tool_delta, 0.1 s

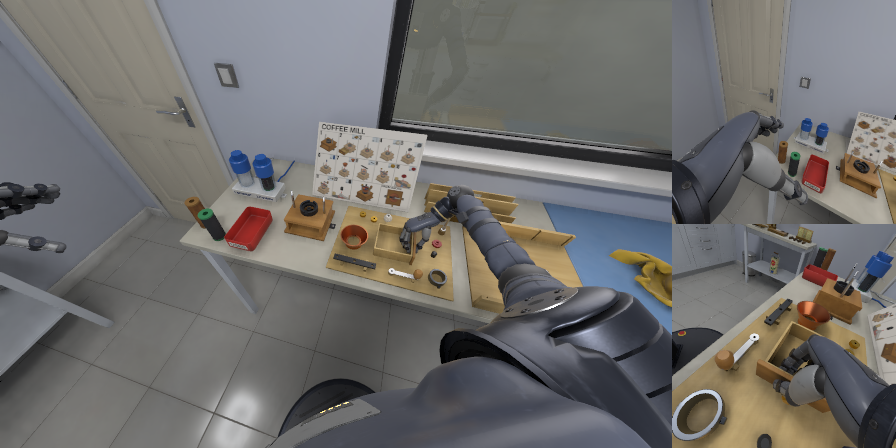R 260 632 437, -5 93 -37, -99 0 14, 7, tips 16 36 124, 18 58 125, 4 57 124, -13 55 121, -28 55 109. L -470 271 251, 53 65 54, 50 28 -82, 96, tips 15 12 123, 21 -106 124, 4 -106 125, -13 -107 122, -28 -104 102. Base. Head -24 49. Camera 673, 0 75 66, 100 0 0

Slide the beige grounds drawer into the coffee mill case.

R509500477500500501493t504534482i502480491m500492496r501496499l500500500 L500500500 B500500500
